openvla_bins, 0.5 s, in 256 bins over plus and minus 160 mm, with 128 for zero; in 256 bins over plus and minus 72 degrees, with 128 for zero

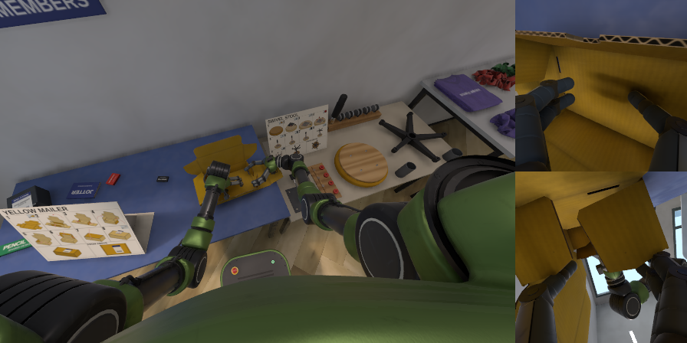R -35 15 935, -88 48 -5, 42 70 -57, 81, tips 0 -42 149, 12 58 148, -12 55 149. L -126 80 952, 38 22 90, -85 46 25, 69, tips 0 44 143, 12 -42 144, -12 -42 144. Base. Camera 904, 0 -49 -87

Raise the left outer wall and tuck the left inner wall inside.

122 129 131 128 128 128 120 128 139 126 128 117 126 128 117 126 128 128 128 128 128 128 183 128 128 129 128 128 128 128 128 128 128 128 128
